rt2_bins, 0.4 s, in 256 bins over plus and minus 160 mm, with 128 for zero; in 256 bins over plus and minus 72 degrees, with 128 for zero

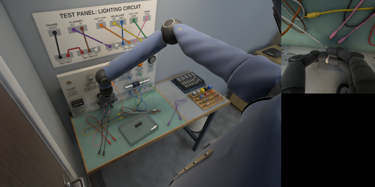R 885 -84 54, 41 -16 -90, 21 97 -8, 0, tips 0 -12 160, 15 4 161, -15 11 160. Base. Camera 110 247 912, 57 -47 -68, -62 -79 3

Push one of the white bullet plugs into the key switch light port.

0 128 128 130 128 125 128 255 128 128 127 128 127 127 128 127 127 128 128 128
